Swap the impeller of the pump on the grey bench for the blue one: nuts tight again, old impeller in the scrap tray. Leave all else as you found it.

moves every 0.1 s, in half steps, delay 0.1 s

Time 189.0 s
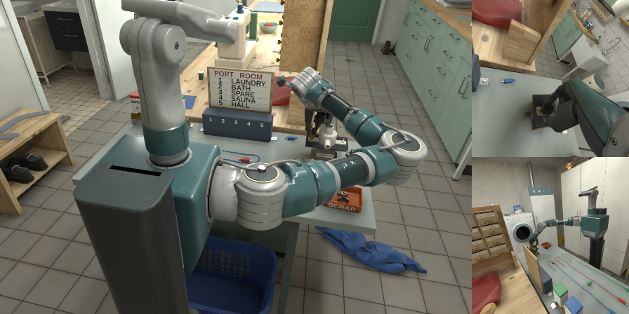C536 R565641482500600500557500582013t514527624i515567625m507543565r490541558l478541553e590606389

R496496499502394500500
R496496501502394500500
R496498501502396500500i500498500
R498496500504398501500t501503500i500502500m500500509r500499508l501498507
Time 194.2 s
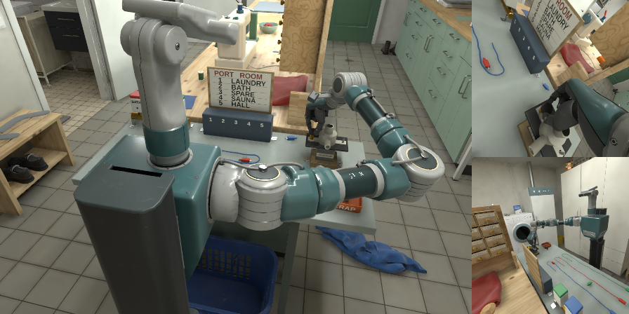C536 R565641482500600500470500595009t513530624i516565625m506544569r490541561l479540555e592608382

R498500500500604500500m500500497r500501497l500500498e497488514
R498500500500606500500
R498500500500606500500t505520493m500500497r500501498l500501498
R498500500500606500500
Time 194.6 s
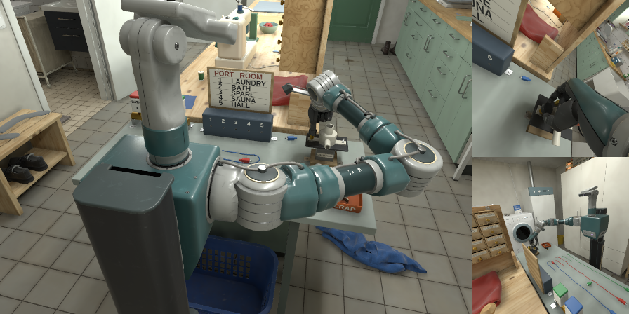C536 R565641482500600501540499591009t512530624i517565625m506544565r490541558l478541553e592606384

R498500500498606500500t507520493m500501498r500501498l500501498
R499498498498588500500e467496568
R499498496498548500500t511520494r500501499
R497498497500516500500
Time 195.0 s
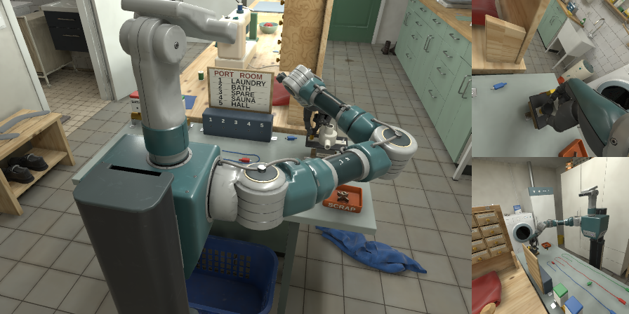C536 R565641483500600501588499547009t509530623i517564625m506545563r490542556l478542551e585606399

Rt514520494
hold
Rt508512497i500491497
Rt500501500i500499500
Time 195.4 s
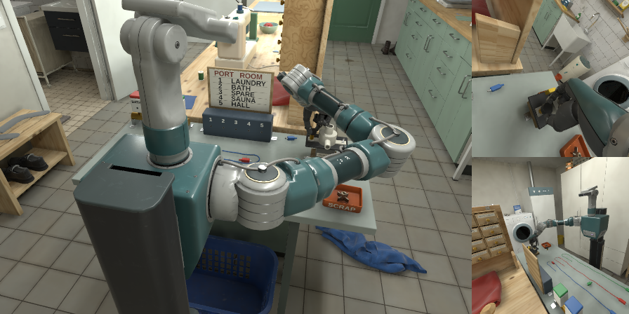C536 R565641483500600501589499546010t510530623i517564625m506545563r490543556l478542551e585606400

Rt499499500i500501500
Rt499498500i500501500
hold
hold
R499498498500482500500
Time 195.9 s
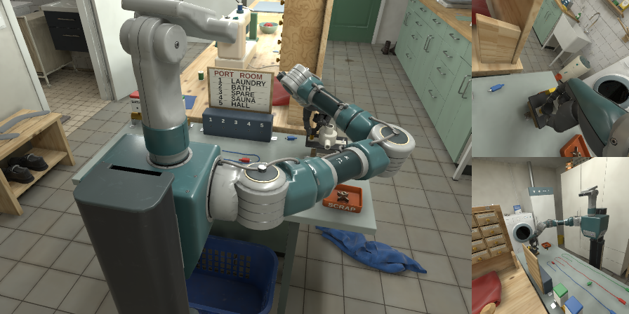C536 R565641483500600501589500546013t508528623i517567625m506545563r490543556l478542551e585606400

R499500498500446500500
R500498498502416500500
R499498498502404500500e532500425
R498498500502400499500
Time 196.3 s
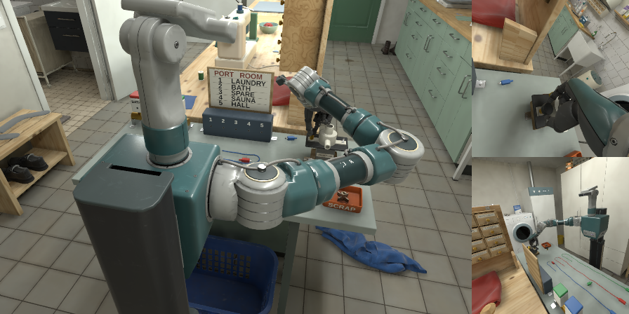C536 R565641483500600501563500577013t508527624i517567625m506545563r490543556l478542551e590606389

R496498499502400499500
R496498499502400500500
R496496499502400500500
R498496500502400500500t506501500i498502500m500499512r500498510l501497509
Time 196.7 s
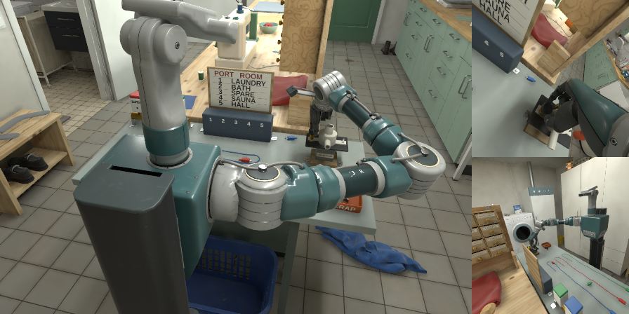C536 R565641482500600500499500600013t508527623i517567625m506545563r490543556l478542551e593607381

R498496500502400500500t507507499i499495499m500499510r500498509l501497508
R496498499504418501500t506515497i500488497m500500505r500499505l501499504e492506525
R496498499504454501500t504521494i502481494m500500497r500500497l500501498
R494498499500502500500t502520494i503483495r500500497l501500497
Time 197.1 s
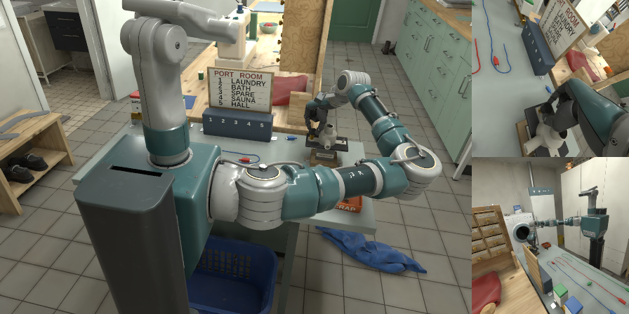C536 R565641483500600501441499581010t515529624i515565624m507544571r490541563l479539557e591608385

R496498499498552500500t501520493i503482494m500500497r500500497l500500498
R497500497498586500500m500500497r500500497l500501498
R497500497500600500500m500500497l500501498
R498500500500600500500t506520494m500500497r500501497l500501498
